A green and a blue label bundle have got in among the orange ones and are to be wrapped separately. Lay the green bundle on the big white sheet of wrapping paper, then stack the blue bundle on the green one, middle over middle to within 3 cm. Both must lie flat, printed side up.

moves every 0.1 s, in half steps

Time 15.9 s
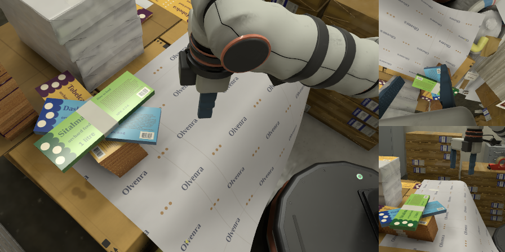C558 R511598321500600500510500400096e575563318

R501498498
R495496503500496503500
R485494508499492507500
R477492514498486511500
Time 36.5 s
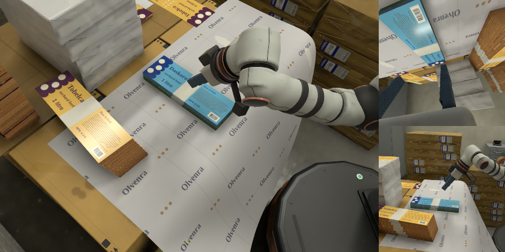C558 R508629363456582536437500423096e593612335

hold
hold
hold
hold
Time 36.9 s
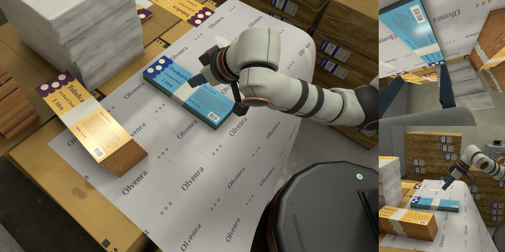C558 R508629363456582536437500423096e593612335

done
